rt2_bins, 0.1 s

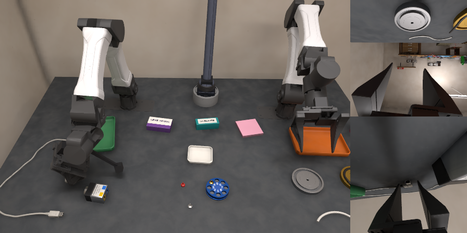R 427 -389 14, 20 -63 -75, 95 31 0, 42. L 355 302 132, 89 1 -46, 7 98 16, 75. Camera 918 -33 725, -74 -7 -67, -9 100 0

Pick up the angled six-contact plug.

0 128 128 128 128 128 128 120 128 128 128 128 128 128 0
